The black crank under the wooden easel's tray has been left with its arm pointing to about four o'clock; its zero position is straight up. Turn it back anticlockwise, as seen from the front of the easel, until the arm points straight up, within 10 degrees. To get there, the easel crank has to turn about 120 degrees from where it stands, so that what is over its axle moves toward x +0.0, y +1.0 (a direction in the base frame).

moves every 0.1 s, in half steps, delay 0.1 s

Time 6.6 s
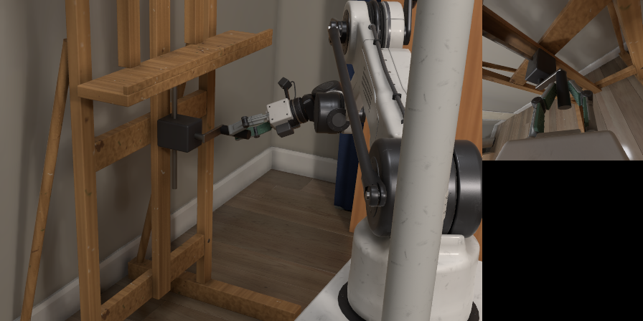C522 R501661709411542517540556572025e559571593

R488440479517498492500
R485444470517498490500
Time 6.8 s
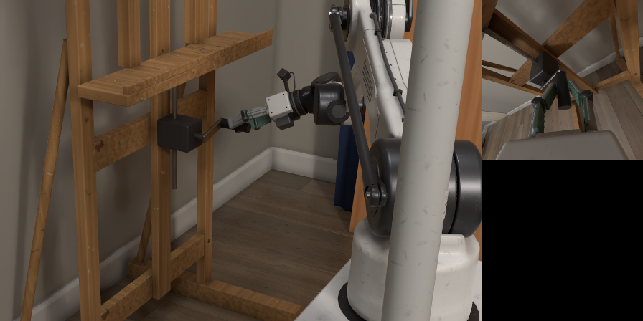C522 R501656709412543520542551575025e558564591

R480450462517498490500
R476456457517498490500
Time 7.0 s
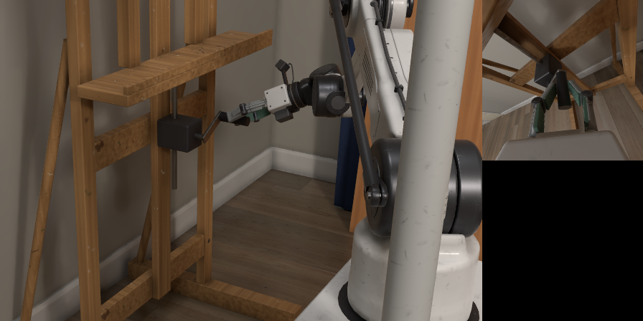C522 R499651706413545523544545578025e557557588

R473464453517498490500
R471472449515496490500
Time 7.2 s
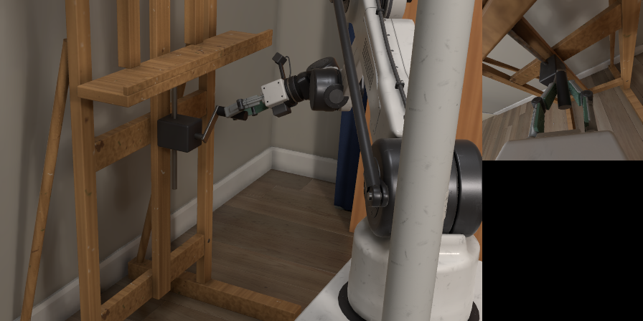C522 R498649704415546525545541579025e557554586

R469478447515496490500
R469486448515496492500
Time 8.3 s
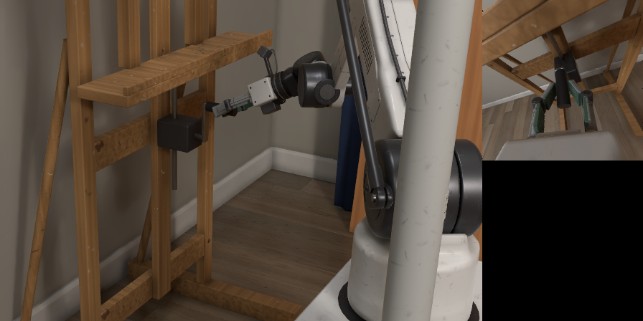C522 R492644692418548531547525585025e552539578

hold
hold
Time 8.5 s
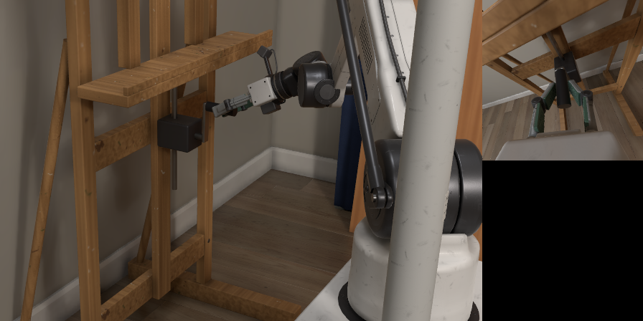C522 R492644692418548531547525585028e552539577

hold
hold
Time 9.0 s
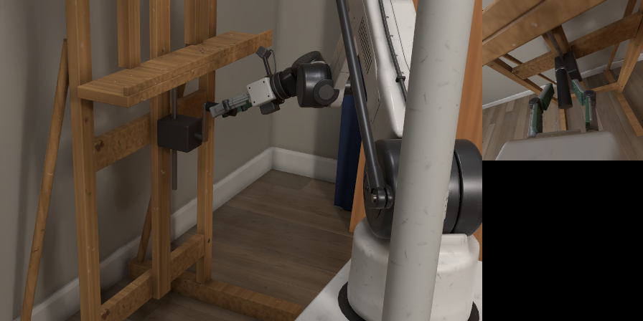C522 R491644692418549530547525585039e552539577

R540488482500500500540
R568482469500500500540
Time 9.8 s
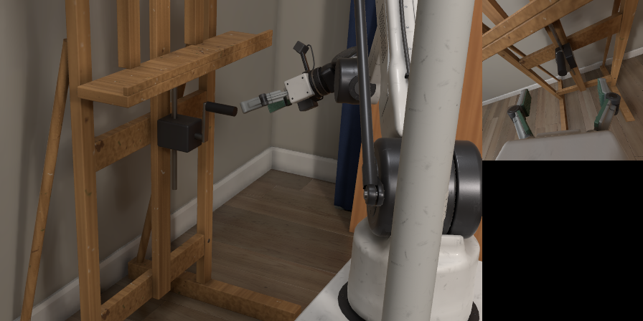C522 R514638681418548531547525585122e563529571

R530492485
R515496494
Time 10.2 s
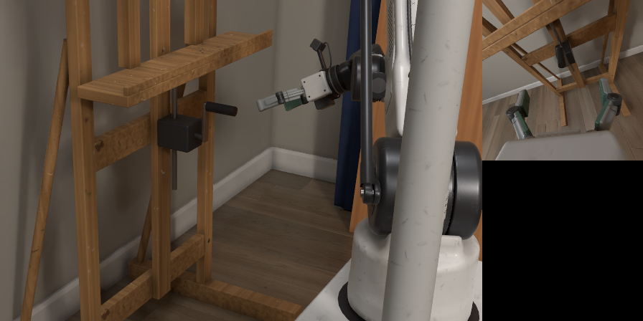C522 R521636678418548531547525585126e566527568

hold
hold
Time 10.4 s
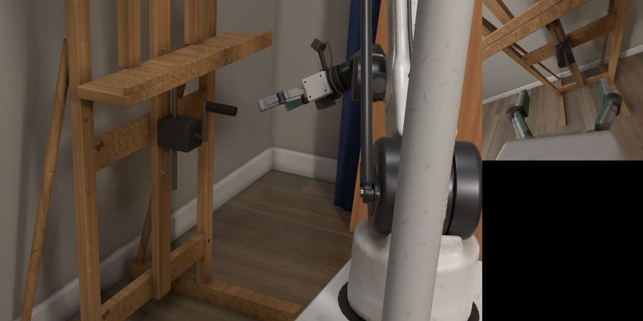C522 R521636678418548531547525585126e566527568

hold
hold
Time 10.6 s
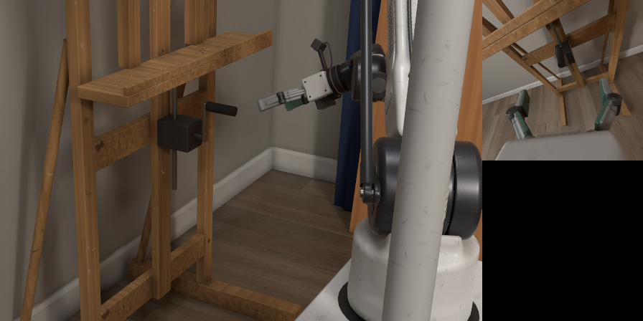C522 R521636678418548531547525585126e566527568

hold
hold
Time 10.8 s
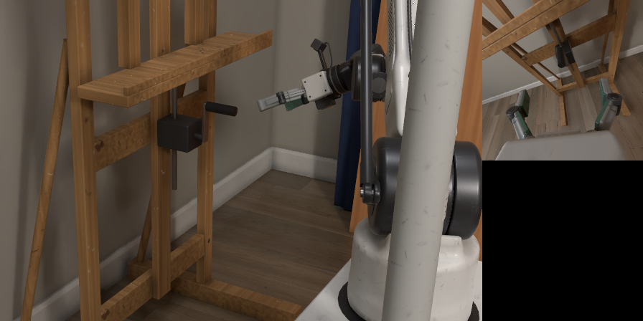C522 R521636678418548531547525585126e566527568

hold
hold
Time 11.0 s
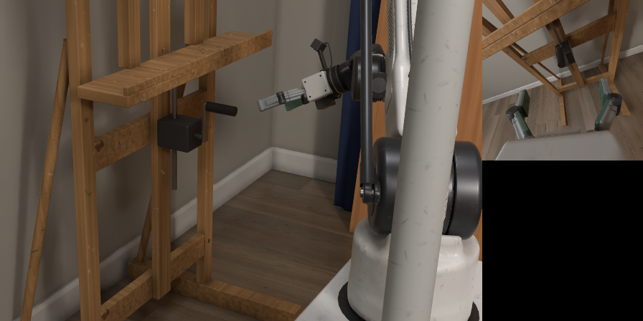C522 R521636678418549531547525585126e566527568

done
